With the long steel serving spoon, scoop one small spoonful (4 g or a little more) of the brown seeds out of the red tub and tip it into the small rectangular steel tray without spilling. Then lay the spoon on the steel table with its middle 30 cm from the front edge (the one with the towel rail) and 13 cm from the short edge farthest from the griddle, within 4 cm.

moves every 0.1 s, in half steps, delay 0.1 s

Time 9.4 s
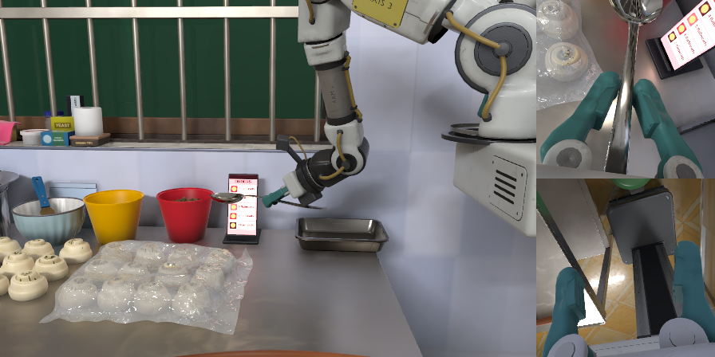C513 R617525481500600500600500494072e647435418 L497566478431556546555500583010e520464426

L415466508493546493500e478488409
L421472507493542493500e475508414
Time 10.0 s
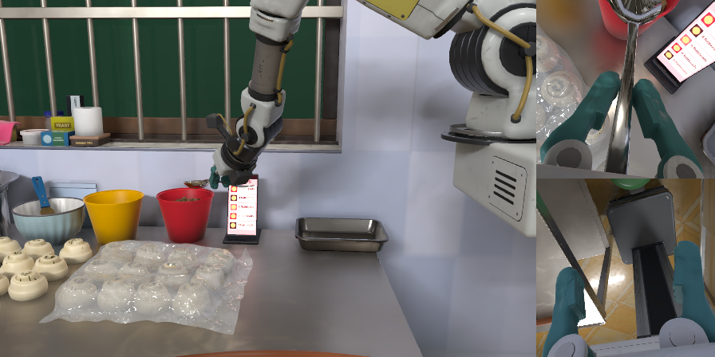C513 R617524481500600500600500494072e647435418 L473558480460566564585500553010e514462402

hold
hold
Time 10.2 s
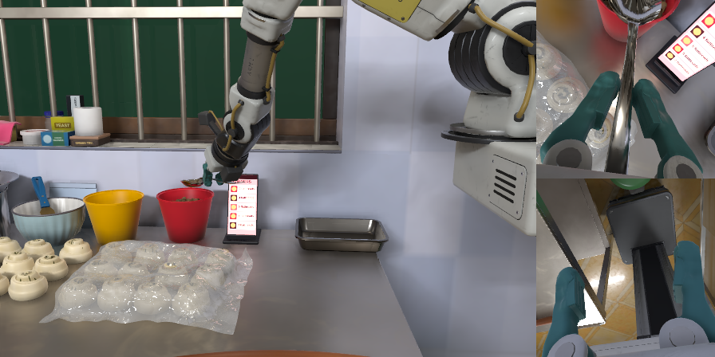C513 R617525481500600500600500494072e647435418 L471557480463567565587500549010e513464400

hold
L499490503492500496500
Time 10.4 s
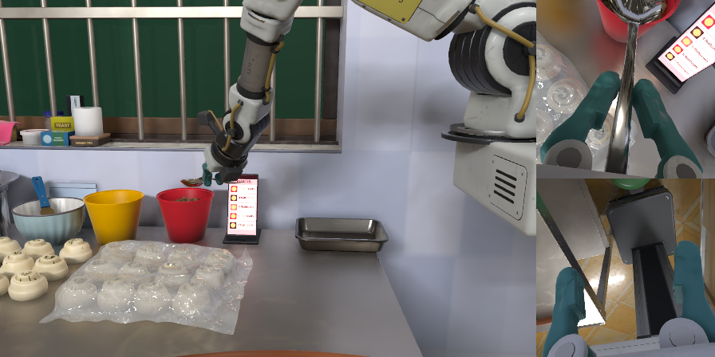C513 R617525481500600500600500494072e647435418 L471557481463566565587500550010e513464400

L498482508482500490500
L497474514474500486500
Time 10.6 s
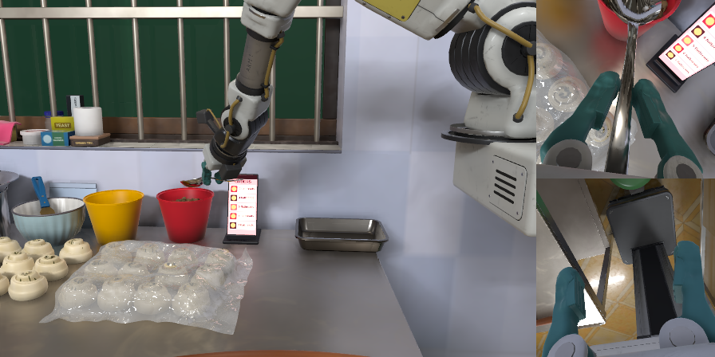C513 R617525481500600500600500494072e647435418 L471556481465570562587500549010e514463401

L495470518470500484500
L493470522469500482500
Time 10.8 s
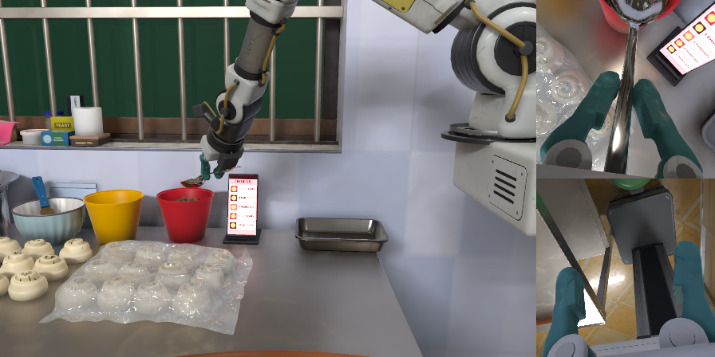C513 R617525481500600500600500494072e647435418 L470554483469578555587500549010e517458408

L490472525469500482500
L489480527471500485500
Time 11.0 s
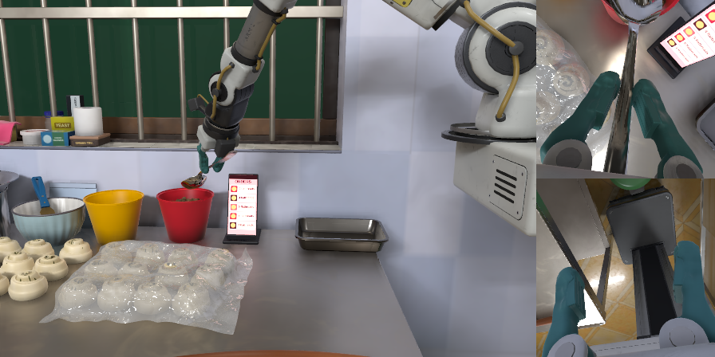C513 R617525481500600500600500494072e647435418 L469551485475586545587499549010e521456415

L489492524475498488500
L490506521480498492500
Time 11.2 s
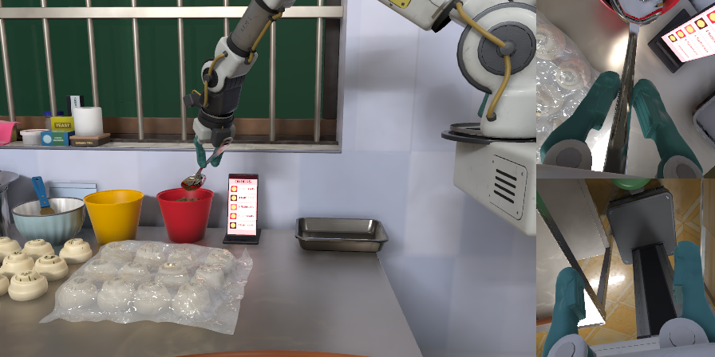C513 R617525481500600500600500494072e647435418 L468550488480591536587500549010e523457422

L490518518486500493500
L492526517492500496500
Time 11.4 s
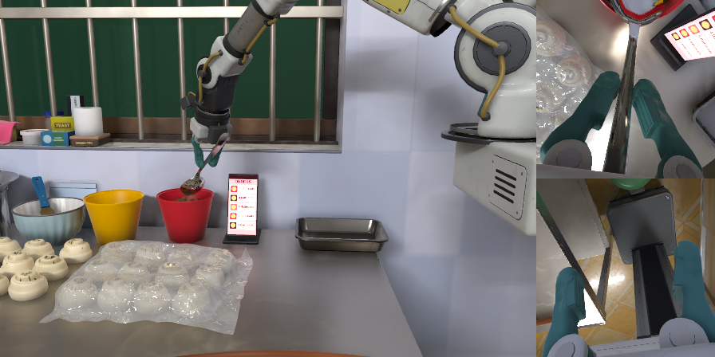C513 R617525481500600500600500494072e647435418 L466551491483594529587500549010e523460427

L493528514496500498500
L494528513
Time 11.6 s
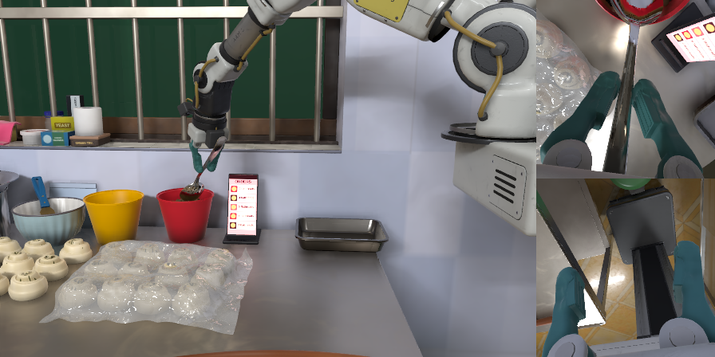C513 R617525481500600500600500494072e647435418 L465556493486595526587499549010e521467431

L494528513
L493526514
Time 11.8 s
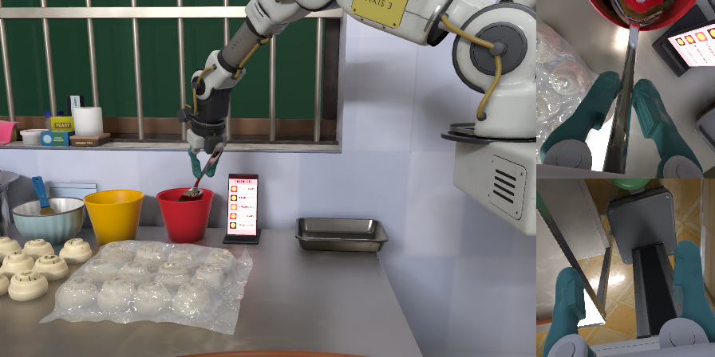C513 R617525481500600500600500494072e647435418 L464559495486595526587499549010e521470433

L491522515
L491518515
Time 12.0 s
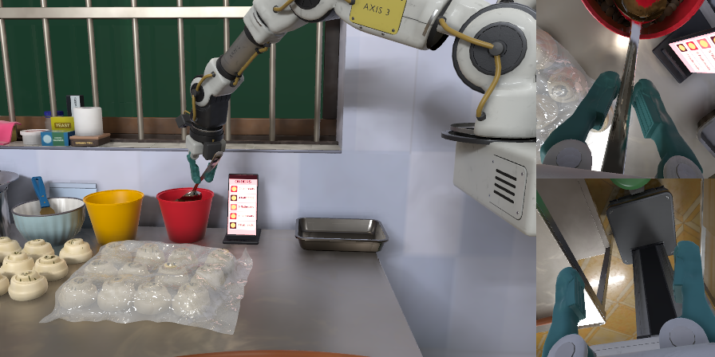C513 R617525481500600500600500494072e647435418 L463562497486595526587500549010e520474435

L493514514501500502500
L494512513505500504500
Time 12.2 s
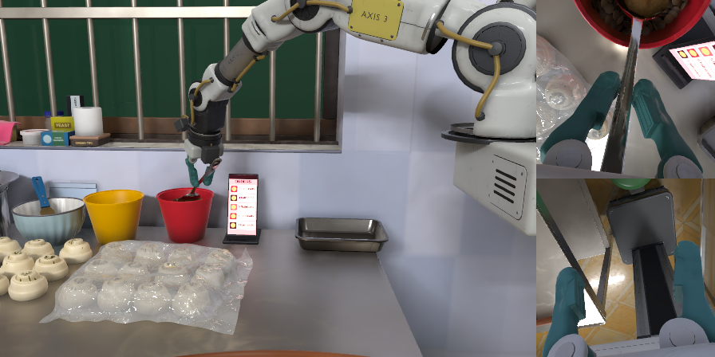C513 R617525481500600500600500494072e647435418 L462563498485595526587500549010e520476435

L495512511508500504500
L496512508509500506500
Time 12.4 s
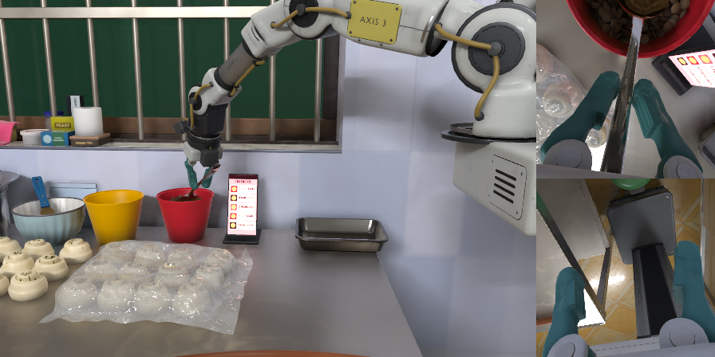C513 R617525481500600500600500494072e647435418 L461565500484595528587500549010e519478436

L497512507512500507500
L499510503514500507500
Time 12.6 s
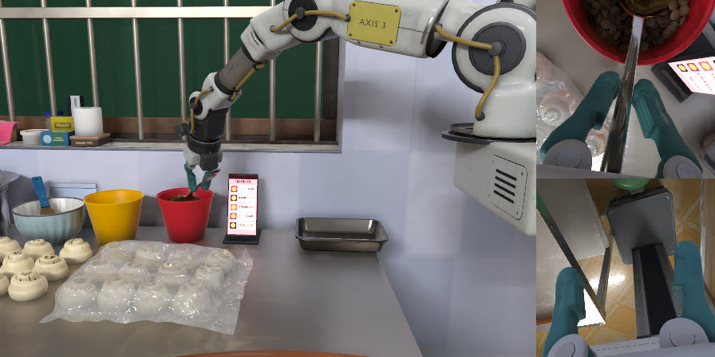C513 R617525481500600500600500494072e647435418 L461566501482593531587500549010e519479436

L502510499518500510500
L504508495520500513500
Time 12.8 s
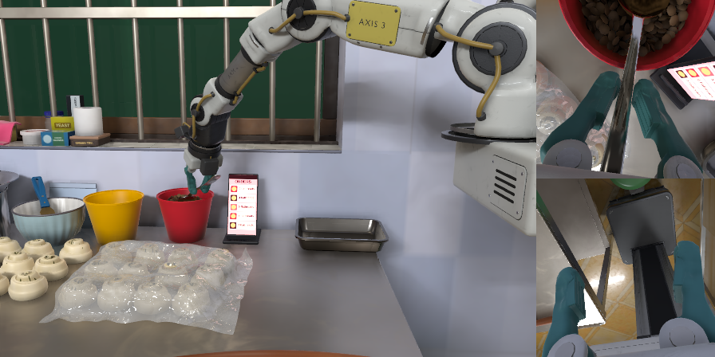C513 R617525481500600500600500494072e647435418 L460568501480591537587500549010e518479435

L506508491523500513500
L506508491525500512500
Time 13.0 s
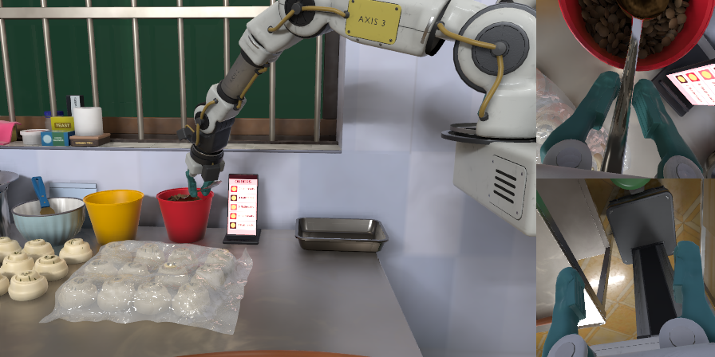C513 R617525481500600500600500494072e647435418 L461569501475587543587500549010e517478433

L505506489526500514500
L507504488527500516500
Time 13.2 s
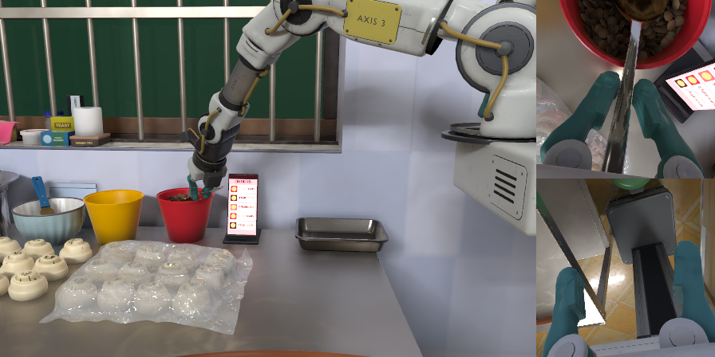C513 R617525481500600500600500494072e647435418 L461570500471581551587500549010e515477429

L507504488529500515500
L506506491530502516500
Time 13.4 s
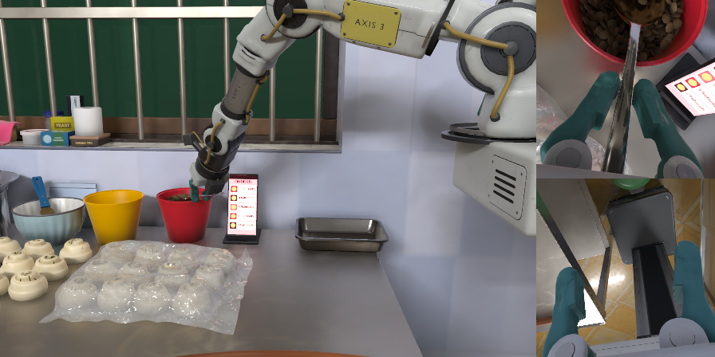C513 R617525481500600500600500494072e647435418 L462571499465572561587500550010e510479420

L504504492531502518500
L504502495533500517500
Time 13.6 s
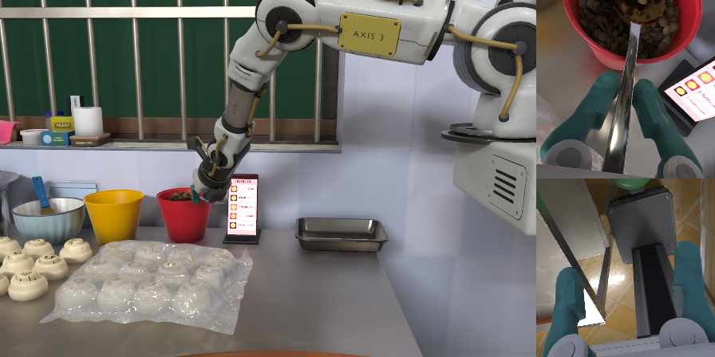C513 R617525481500600500600500494072e647435418 L462572498462565566587500549010e508482416

L504500495533500517500
L505490489530500516500e492564436
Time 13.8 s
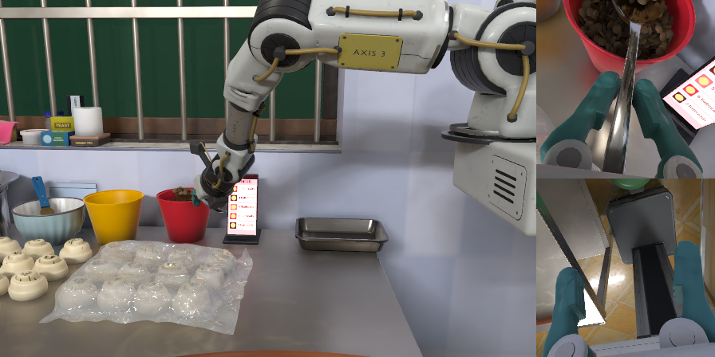C513 R617525481500600500600500494072e647435418 L462572498458551575587500549010e505493404

L509482485526500514500e497550445
L512482482519500511500
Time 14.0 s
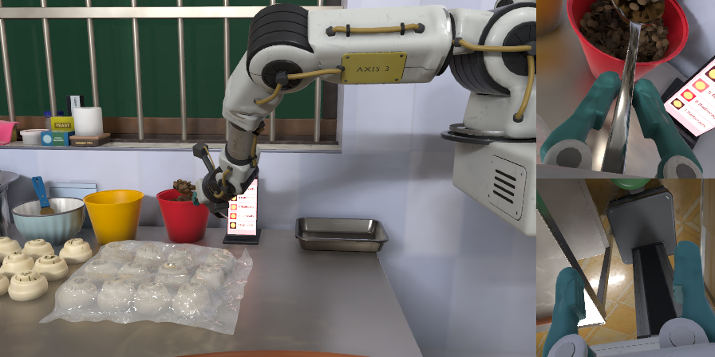C513 R617525481500600500600500494072e647435418 L463571497455544578587500550010e505496401

L511486483514502507500
L506490491
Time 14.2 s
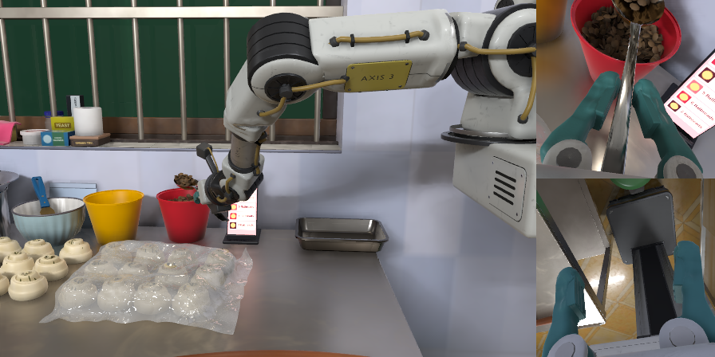C513 R617525481500600500600500494072e647435418 L464569495454537581587501550010e505499396

L504496495503500501500
hold
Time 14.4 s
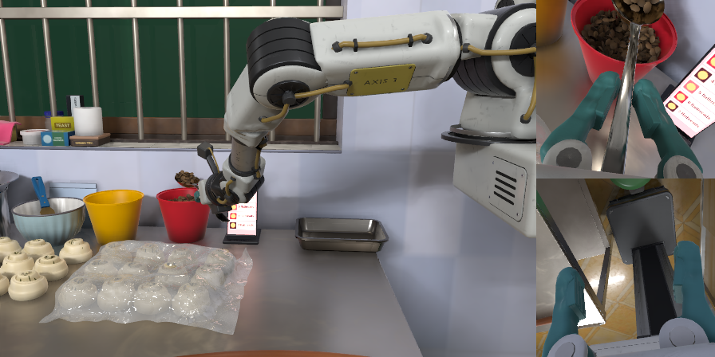C513 R617525481500600500600500494072e647435418 L464569495454535581587500549010e505501394

hold
hold
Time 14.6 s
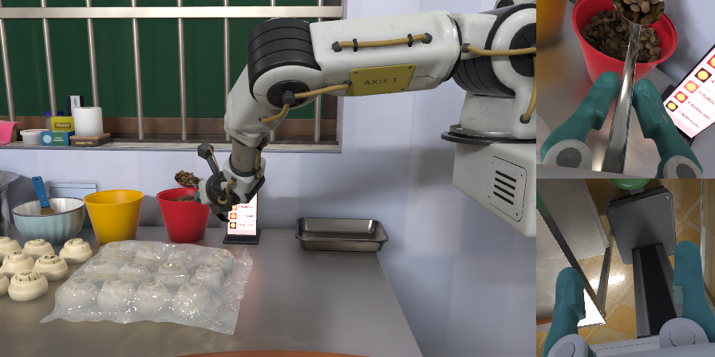C513 R617525481500600500600500494072e647435418 L464569495454535581587500550010e505501394

hold
hold
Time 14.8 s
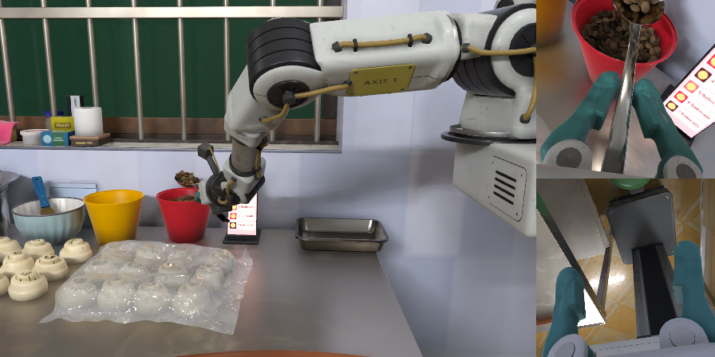C513 R617525481500600500600500494072e647435418 L464569494454535581587500550010e505501394

L512496492500502500500
L521492484500504500500
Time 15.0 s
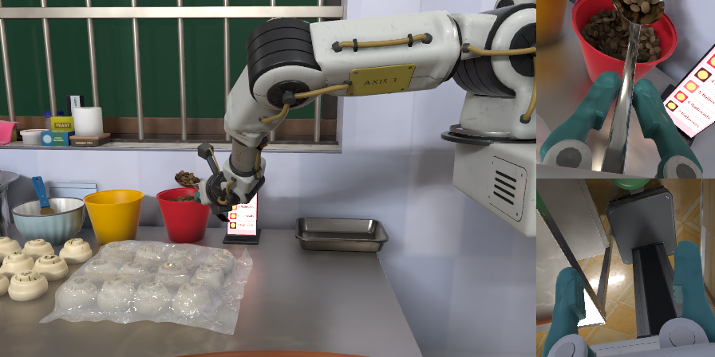C513 R617525481500600500600500494072e647435418 L465569494454535582587500549010e505500393

L537488473500508500500
L551486464497512499500
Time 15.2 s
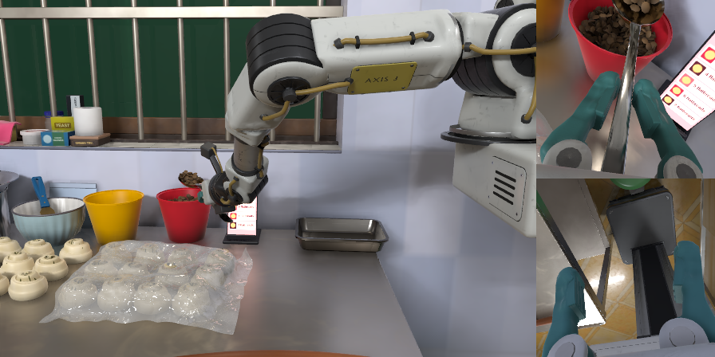C513 R617525481500600500600500494072e647435418 L467568492455536582588500548010e505500392

L564484456497514499500
L574484452497516499500
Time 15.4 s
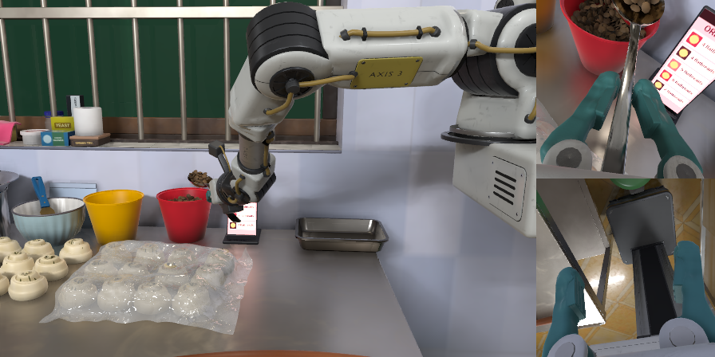C513 R617525481500600500600500494072e647435418 L473567488459537584590500544010e505497388

L580482450496518498500
L584482452496520498500
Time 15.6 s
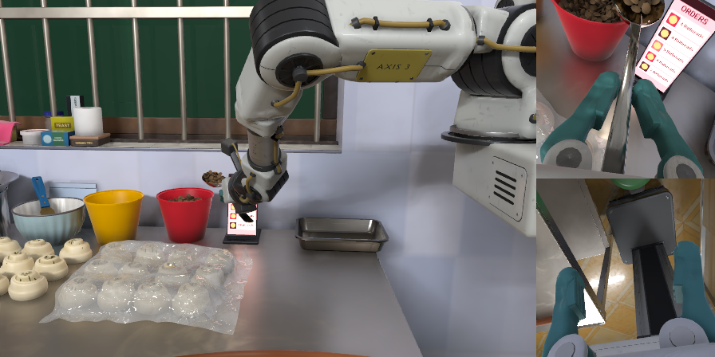C513 R617525481500600500600500494072e647435418 L483565482466539586593500537010e507493379

L583484460496520498500e516468459
L581486466494518499500e514470474
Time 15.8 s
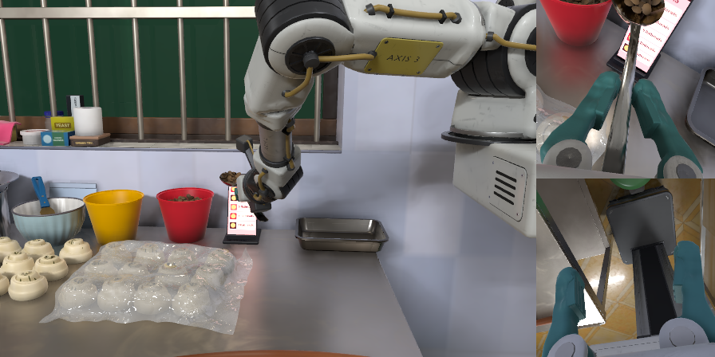C513 R617525481500600500600500494072e647435418 L490564478471540587595500532010e508491376

L577490476494518499500e511474481
L574494485493518497500e507478496
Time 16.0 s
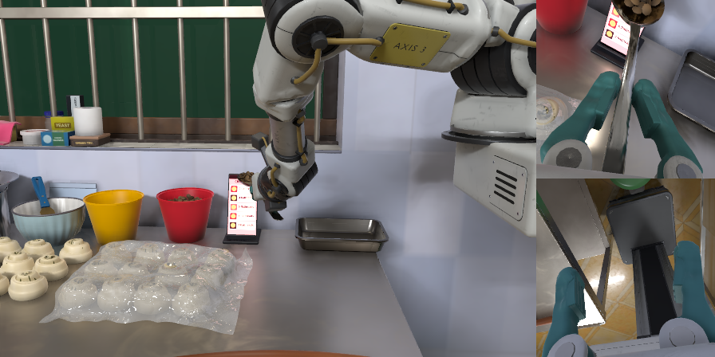C513 R617525481500600500600500494072e647435418 L498563474476542588597501526010e510487373

L576504496492518498500e498482516
L582518504489518498500e491490530
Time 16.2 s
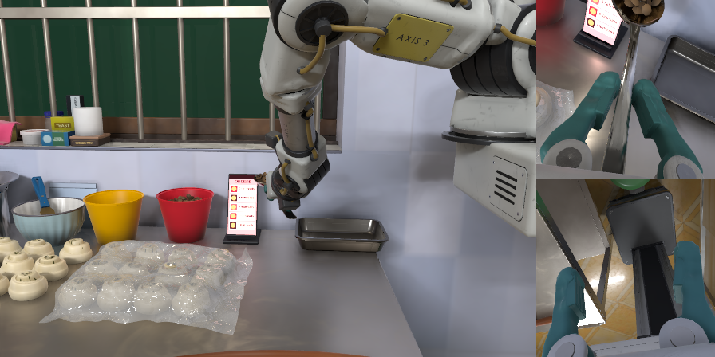C513 R617524481500600500600500494072e647435418 L506562473482545588598500519010e511484372

L584528512489518498500e485498546
L586536515487518499500
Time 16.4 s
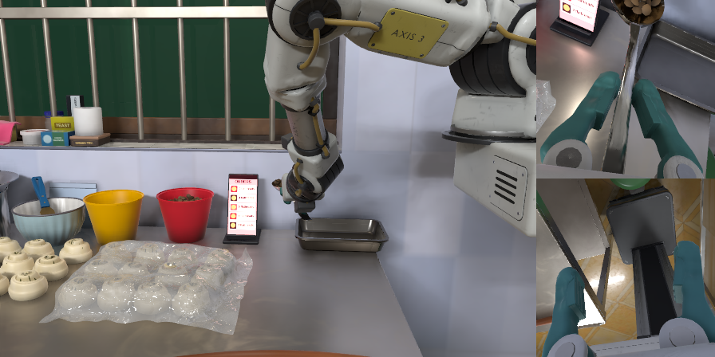C513 R617525481500600500600500494072e647435418 L514565474488549587599500513010e510483375

L584542519487518499500
L578542521487518499500
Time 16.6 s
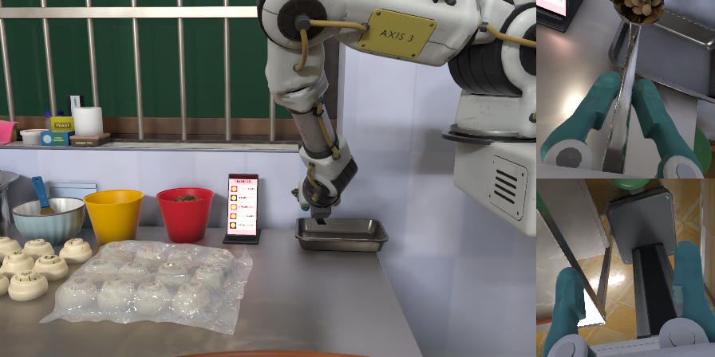C513 R617525481500600500600500494072e647435418 L524570476494553585600501506010e508483382

L570538519488516500500
L559534517488512500500
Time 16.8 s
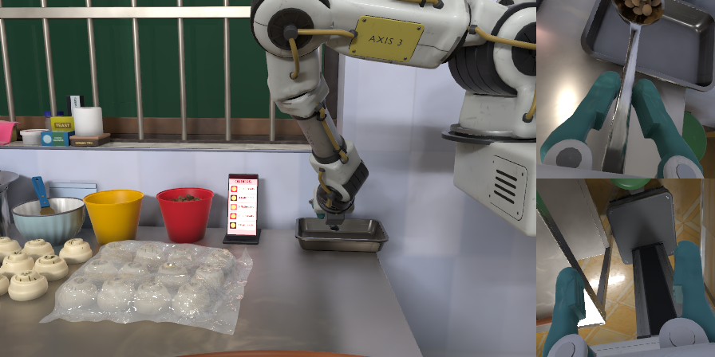C513 R617525481500600500600500494072e647435418 L533576479501557582600501499010e505486394

L544526512493508500500
L528516506496506501500
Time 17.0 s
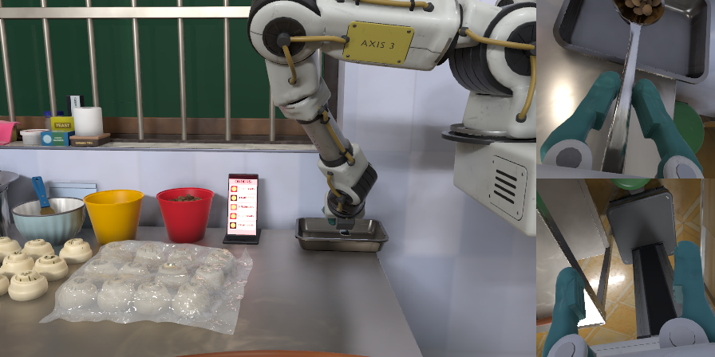C513 R617525481500600500600500494072e647435418 L537578481503560580600500496010e505487398

L516506502
hold
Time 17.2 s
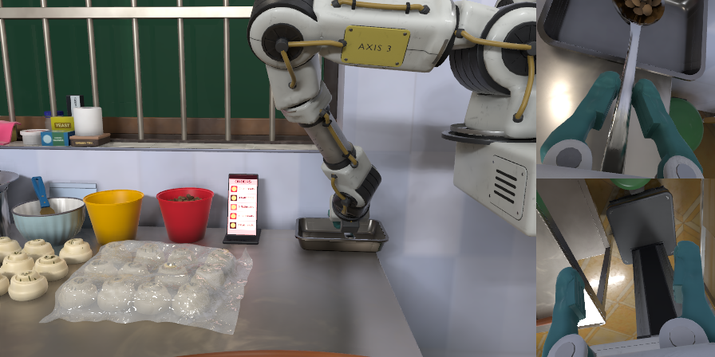C513 R617525481500600500600500494072e647435418 L540580481504561579600501494010e505488402

hold
hold
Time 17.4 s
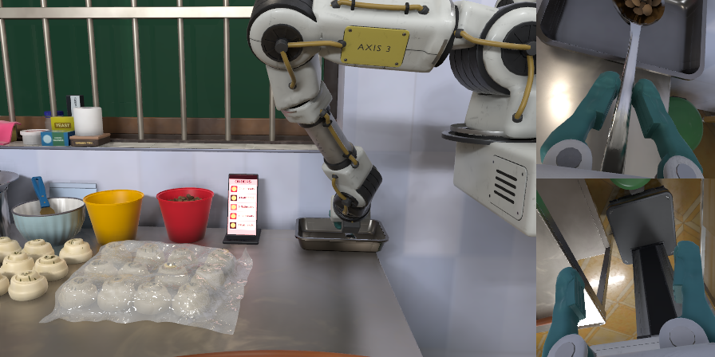C513 R617525481500600500600500494072e647435418 L540580481505561579600500494010e505488402

L502494499493500500500
L502490499484500501500
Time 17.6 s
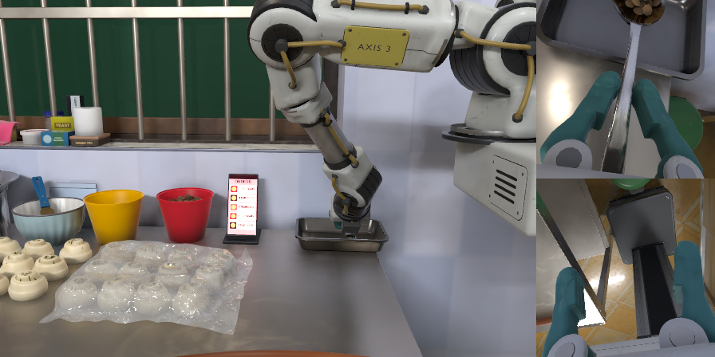C513 R617525481500600500600500494072e647435418 L540580481505562579600500494010e505488402

L502484499475500502500
L501480502468500502500
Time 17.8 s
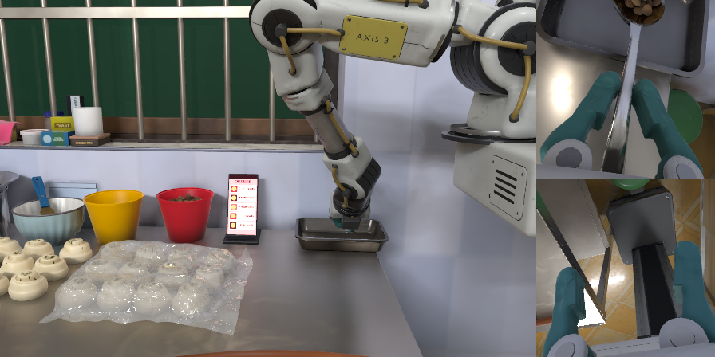C513 R617525481500600500600500494072e647435418 L540579481504567574600500494010e506484406

L502478503465500501500
L502478506463500503500
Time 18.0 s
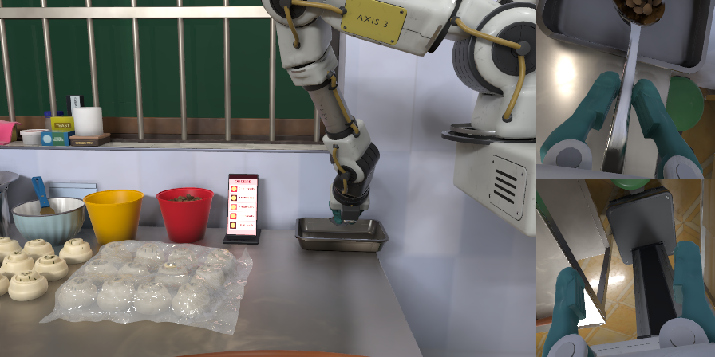C513 R617525481500600500600500494072e647435418 L540577482504578562600500494010e513469416

L501476509463500503500
L502474513463500503500
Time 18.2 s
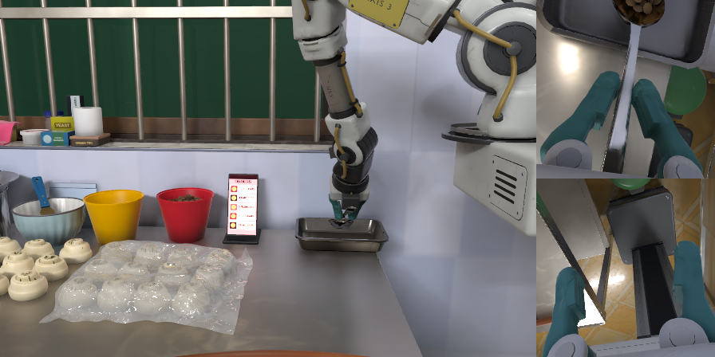C513 R617525481500600500600500494072e647435418 L540575482504584553600500494010e517465421

L503474512466500503500
L503472515466500503500
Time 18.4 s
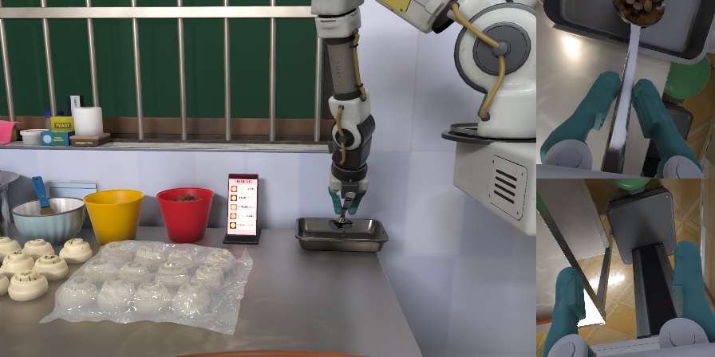C513 R617525481500600500600500494072e647435418 L540573484503591542600499494010e527456428

L502472518469498504500
L503472519471498503500
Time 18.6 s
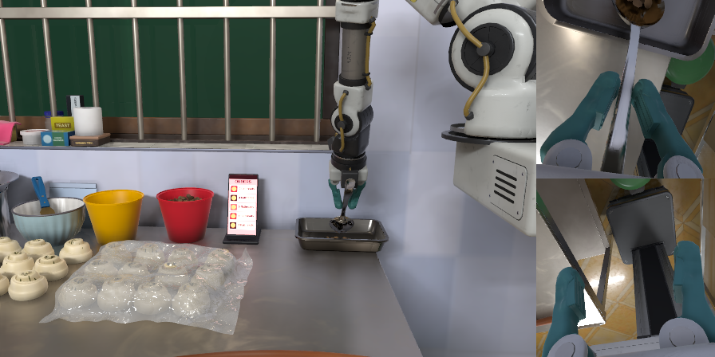C513 R617525481500600500600500494072e647435418 L540571485503595530600499494010e539451436

L502476518471500503500
L500476519472500504500
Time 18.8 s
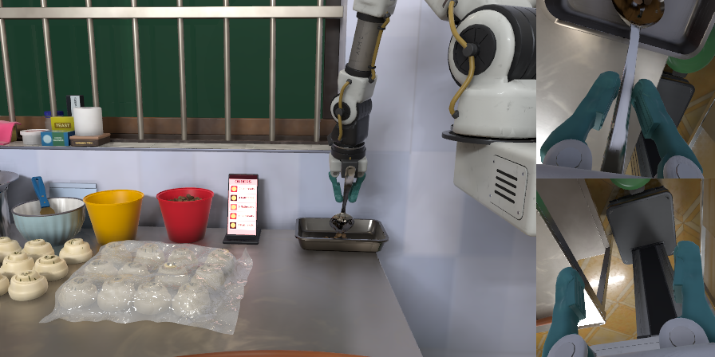C513 R617525481500600500600500494072e647435418 L540568488502598518600499494010e556449443

L502476521472500504500
L500476522472500504500
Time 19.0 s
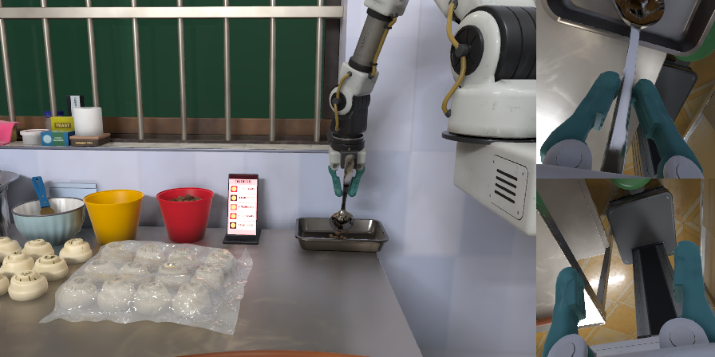C513 R617525481500600500600500494072e647435418 L540566490502599510600499494010e560449445

L500478519472500504500
L501480516476500504500
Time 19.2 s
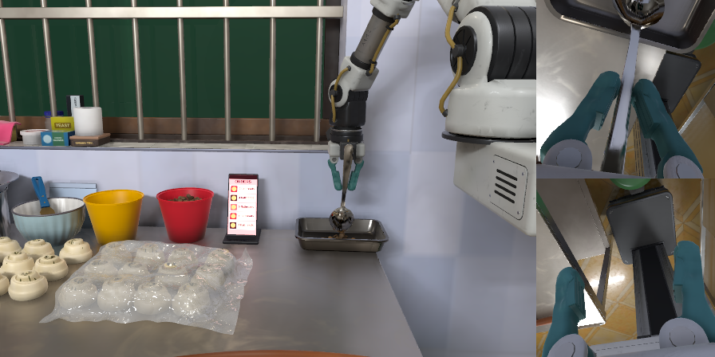C513 R617525481500600500600500494072e647435418 L540563492501600499600499494010e565451448

L502482506485500503500
L499482496
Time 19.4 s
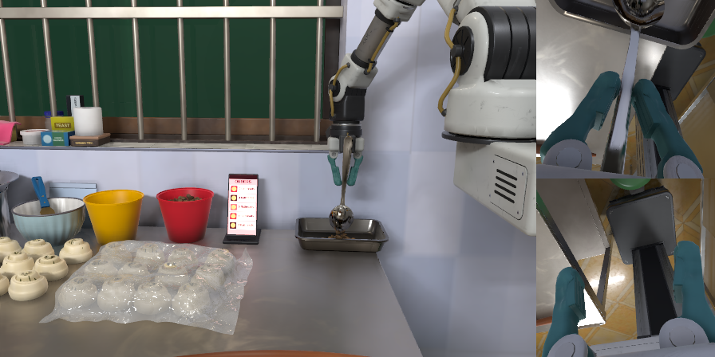C513 R617525481500600500600500494072e647435418 L541561494500600491600500494010e568453450

L501482490
L501482490
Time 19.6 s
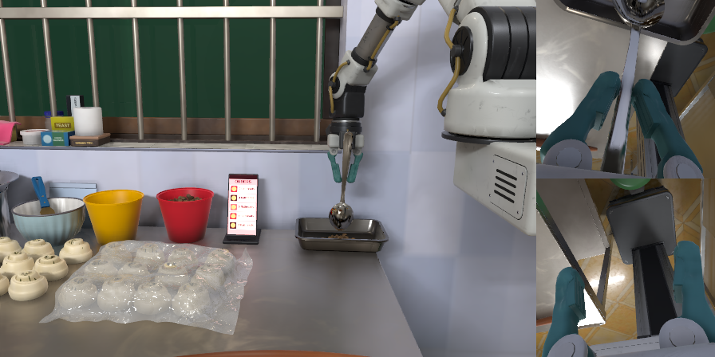C513 R617525481500600500600500494072e647435418 L540560494499599490600500494010e569453450

L501488494
hold
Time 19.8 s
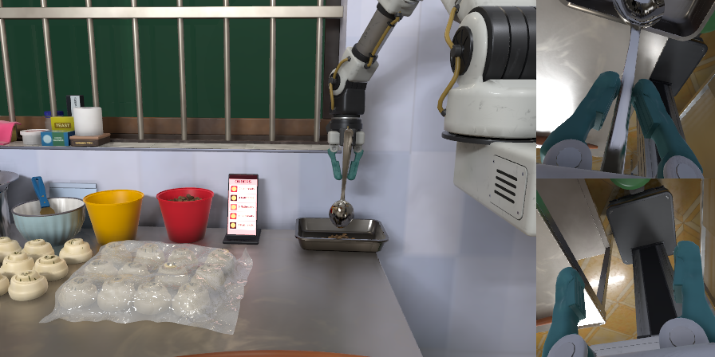C513 R617525481500600500600500494072e647435418 L540558493499599490600500494010e569452449

hold
hold
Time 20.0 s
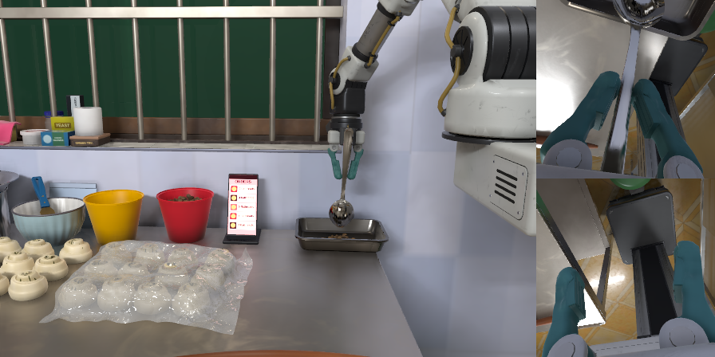C513 R617525481500600500600500494072e647435418 L540558493499599490600500494010e569452449

hold
L499504472521498498500
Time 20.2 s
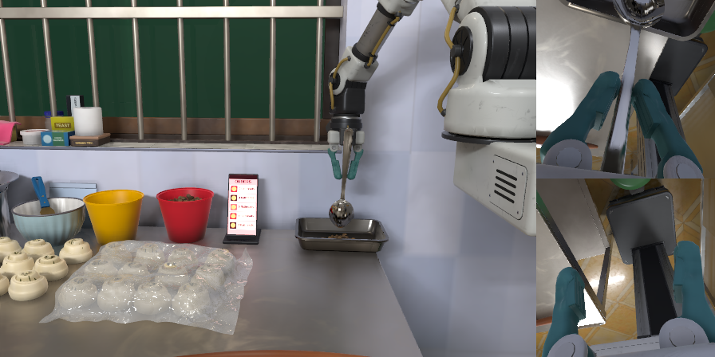C513 R617525481500600500600500494072e647435418 L540558493499599490600500494010e569452449

L498512449538496496500
L497512445539496498500
